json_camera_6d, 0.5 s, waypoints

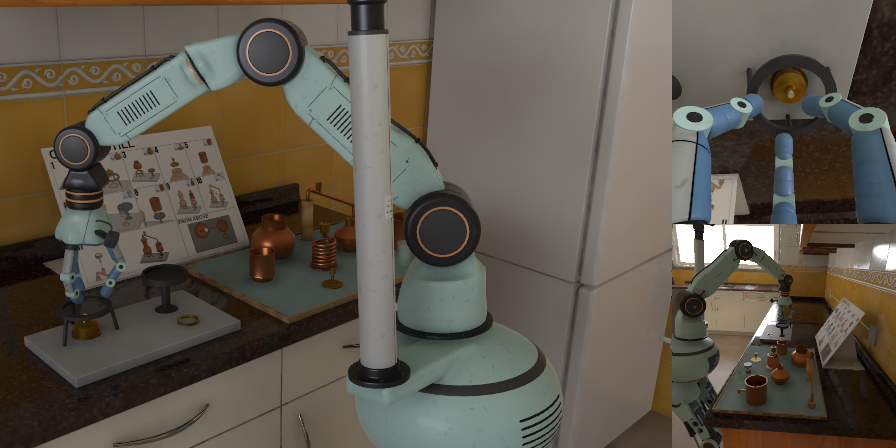R -426 112 1322, -7 96 29, -97 1 -25, 39, tips 0 -29 147, 23 13 147, -23 13 147. Base. Camera 630, 3 -95 -31
{"arm": {"position": [-0.426, 0.112, 1.322], "rotation": [0.246, 0.294, -0.924, -0.967, 0.010, -0.254], "gripper": 0.039, "thumb": [0.000, -0.029, 0.147], "index": [0.023, 0.013, 0.147], "middle": [-0.023, 0.013, 0.147]}, "base": [0.000, 0.000, 0.000]}

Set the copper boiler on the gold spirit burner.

{"arm": {"position": [-0.326, 0.040, 1.458], "rotation": [0.245, 0.303, -0.921, -0.968, 0.022, -0.250], "gripper": 0.073, "thumb": [0.000, -0.044, 0.147], "index": [0.039, 0.023, 0.147], "middle": [-0.038, 0.022, 0.147]}, "base": [0.000, 0.000, 0.000]}
